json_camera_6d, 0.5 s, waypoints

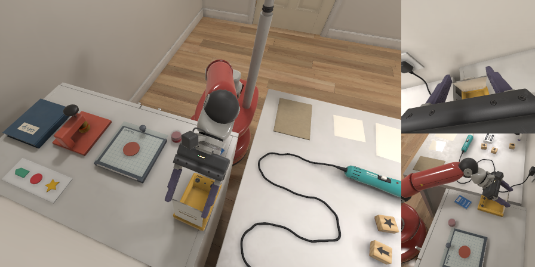R -29 152 469, -33 94 -4, -92 -31 25, 76. Camera 1398, -2 -58 -81
{"arm": {"position": [-0.029, 0.152, 0.469], "rotation": [-0.220, -0.123, -0.968, -0.916, -0.315, 0.249], "gripper": 0.076}}

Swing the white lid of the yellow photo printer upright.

{"arm": {"position": [-0.033, 0.161, 0.464], "rotation": [-0.208, -0.143, -0.968, -0.916, -0.317, 0.244], "gripper": 0.084}}
